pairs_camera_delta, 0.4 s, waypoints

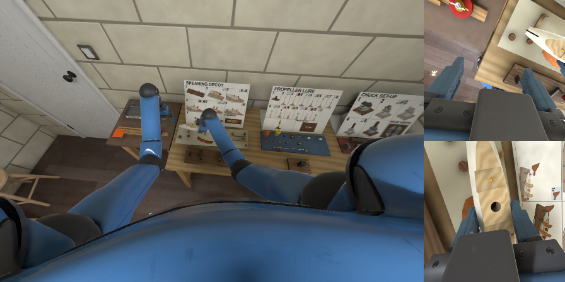R -72 -89 923, -26 17 95, 11 -97 21, 53. L -270 -102 804, 0 49 87, 99 -13 7, 94. Camera 863, 0 -49 -87

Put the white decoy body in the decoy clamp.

R: position x=+72 y=+120 z=-82 rotation rx=-0.1 ry=-0.2 rz=-1.6 grip=-10 | L: position x=+0 y=+0 z=+0 rotation rx=+0.1 ry=+0.0 rz=+0.0
